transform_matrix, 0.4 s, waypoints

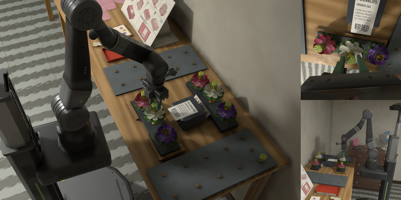R 402 -7 955, 0 0 -100, 35 -94 0, 34. Base. Camera 65 -868 2060, 23 61 -76, 94 -34 0
matrix: 0.938 0.346 -0.004 0.402 0.346 -0.938 0.001 -0.007 -0.003 -0.002 -1.000 0.955; gripper: 0.034
base: 0.000 0.000 0.000

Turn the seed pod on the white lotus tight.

matrix: 0.646 0.763 0.000 0.402 0.763 -0.646 -0.002 -0.008 -0.002 0.001 -1.000 0.955
